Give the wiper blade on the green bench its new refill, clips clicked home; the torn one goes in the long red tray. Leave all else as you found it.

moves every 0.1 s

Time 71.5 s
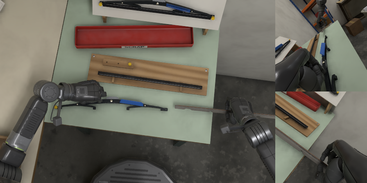C577 R585820306483598502502498600003t518533607i518557608m506545563r490542556l478542551e621757210 L465814317530595503405530490000t521456580i517453624m506457574r490459566l477462560e395775247

Rt499502498i501495498m500499502r500500501l501499501 Li499495501
Li499494502
R499500501 Li499496501
Li499498501
R498500500 Li499497501
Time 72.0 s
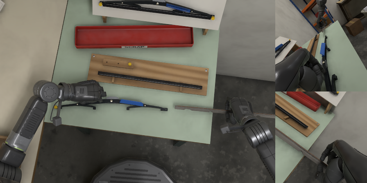C577 R585820306483599502502498600002t518533607i519557608m506544565r490542557l479541552e621757210 L465814317530595503405530490000t521456580i517451625m506457574r490459566l477462560e395775247

hold
R499500501
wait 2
R500493504 L500501499
R500484508 L500494499i499497501
R500471513 L499486498
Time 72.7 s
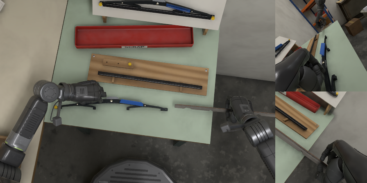C577 R584818307483598502502498600002t518533607i519557608m506544565r490542557l479541552e622757211 L465813316529596503405529490000t521456580i517449625m506457574r490459566l477462560e394774247

R499462516 L497480495i500502499
R489461522 L494479484i501503499
R477468527499500500500 L491482475
R466478531 L490487476i500502500
R460487532 L493491483
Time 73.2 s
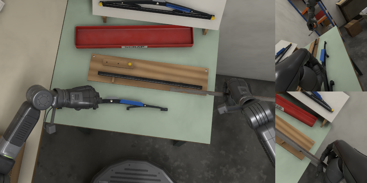C577 R577800320483598502502499600002t518533607i519557608m506544565r490542557l479541552e618759224 L462804308529596503405529490000t521456580i517451625m506457574r490459566l477462560e386771241

R457492532 L496495491i500501500
R457493531
R458494531
R458495531
R458496531
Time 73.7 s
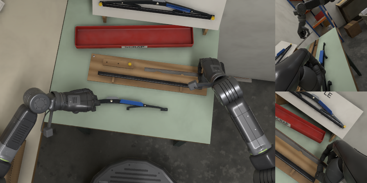C577 R554797338483598501502499600002t518533607i519557608m506544565r490542557l479541552e601766246 L461803306529596503405529490000t521456580i517452625m506457574r490459566l477462560e385770239

R459498531501500500500
R459499532504500499500
R459501532507500498500
R460502532509501497500e465498522
R461503532510501497500 L501499499
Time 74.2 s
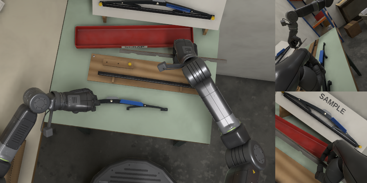C577 R535798354485599507502494600002t518533607i519557608m506544565r490542557l479541552e581766262 L461803306529596503405529490000t521456580i517452625m506457574r490459566l477462560e385770239

R461504532510500497500
R461505532509500497500
R462506533509501497500
R463506533510501497500
R465506530509500497500
